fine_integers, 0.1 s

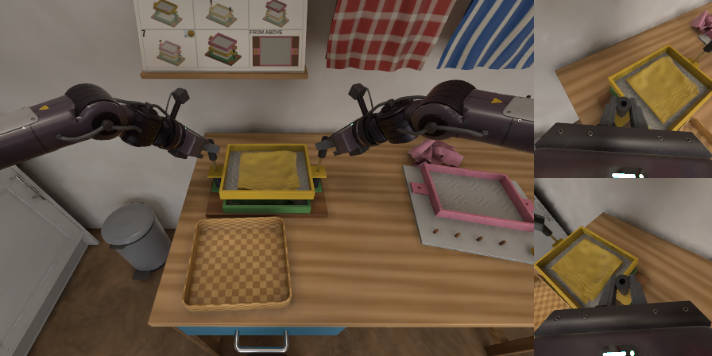R 627 -152 198, 54 47 -69, 65 -76 -1, 21. L 629 150 186, 55 -45 -71, -64 -77 0, 21. Base. Head 0 47. Camera 136 0 594, 68 0 -73, 0 -100 0
62701,-15230,19791,-24936,-9159,-10592,2106,62857,15040,18603,25239,-9094,10480,2113,0,0,0,-7,8198

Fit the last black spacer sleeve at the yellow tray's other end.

62722,-15185,19587,-25108,-9318,-10554,0,62865,15010,18506,25231,-9086,10483,0,2,2,0,-5,8202
